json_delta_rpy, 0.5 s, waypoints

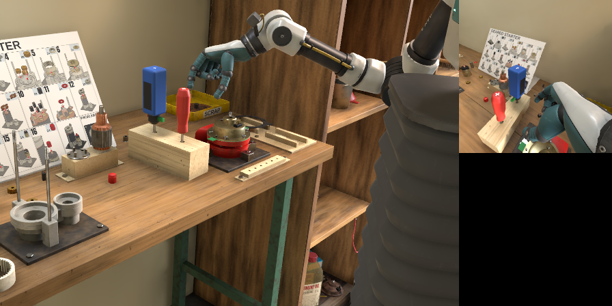R 528 -314 172, 28 40 -87, 92 -36 13, 39, tips 15 10 125, 15 83 126, 6 43 73, -10 41 65, -21 39 59. Base. Camera 335 988 557, 9 -92 -38, -99 -12 7

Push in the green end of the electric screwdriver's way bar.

{"arm": {"position": {"x": 66.4, "y": 19.0, "z": -20.7}, "rotation": {"roll": 11.2, "pitch": -11.1, "yaw": -8.6}, "grip": 0.47, "thumb": {"thumb_x": 0.1, "thumb_y": -4.3, "thumb_z": -0.8}, "index": {"index_x": 0.1, "index_y": 4.5, "index_z": -0.8}, "middle": {"middle_x": 0.0, "middle_y": 0.0, "middle_z": 0.1}, "ring": {"ring_x": -0.1, "ring_y": -0.3, "ring_z": -0.1}, "little": {"little_x": -0.1, "little_y": 0.2, "little_z": -0.2}}, "base": {"forward": 0.4, "left": -0.2, "turn_left": 0.0}}
